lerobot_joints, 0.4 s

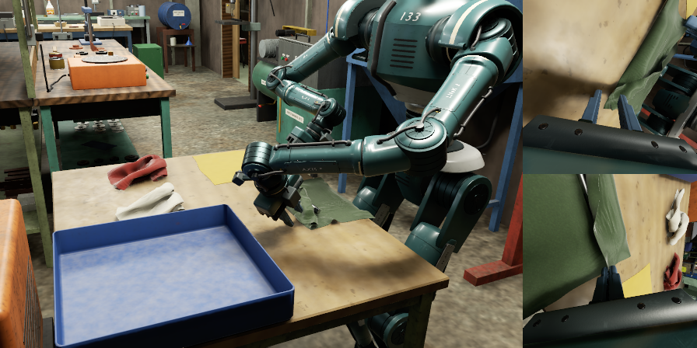R joints 39 44 -97 135 -5 -91 4, 321 -131 36, 64 0 -77, 77 1 64, 2. L joints 57 25 -74 68 97 -94 -25, 416 98 33, -54 -29 -79, -73 -32 61, 30. Torso joints 434. Base. Camera 873 958 518, -37 -85 -37, -92 40 2
{"right_j1.pos": 39.4, "right_j2.pos": 44.1, "right_j3.pos": -96.7, "right_j4.pos": 134.7, "right_j5.pos": -4.9, "right_j6.pos": -90.8, "right_j7.pos": 4.1, "right_grip.pos": 2, "left_j1.pos": 57.2, "left_j2.pos": 24.5, "left_j3.pos": -73.8, "left_j4.pos": 68.2, "left_j5.pos": 96.7, "left_j6.pos": -94.3, "left_j7.pos": -25.3, "left_grip.pos": 27, "t1.pos": 434.5, "forward.pos": 0.0, "left.pos": 0.0, "turn_left.pos": 0.0}

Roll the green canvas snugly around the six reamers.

{"right_j1.pos": 39.4, "right_j2.pos": 44.1, "right_j3.pos": -96.7, "right_j4.pos": 134.7, "right_j5.pos": -5.0, "right_j6.pos": -90.8, "right_j7.pos": 4.1, "right_grip.pos": 0, "left_j1.pos": 60.2, "left_j2.pos": 17.5, "left_j3.pos": -77.6, "left_j4.pos": 61.4, "left_j5.pos": 93.3, "left_j6.pos": -100.6, "left_j7.pos": -36.6, "left_grip.pos": 27, "t1.pos": 434.5, "forward.pos": -0.2, "left.pos": 0.1, "turn_left.pos": 0.0}
